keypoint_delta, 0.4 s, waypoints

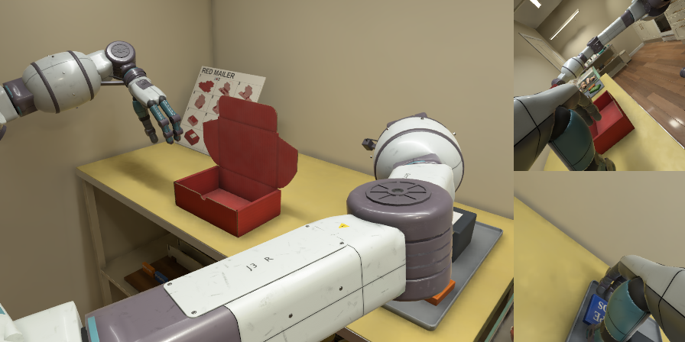R 397 502 930, 5 100 -4, 69 -1 73, 56, tips 21 19 153, 30 99 155, 6 93 155. L -257 369 1095, 29 95 -9, -65 27 71, 77, tips 22 -9 153, 30 -106 155, 6 -107 154. Base. Camera 1377, 0 40 92, 100 0 0

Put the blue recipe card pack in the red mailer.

R500503500503500503497501496t500499500i500492500m500501500 L500500500t500500500i500500500 B500500500
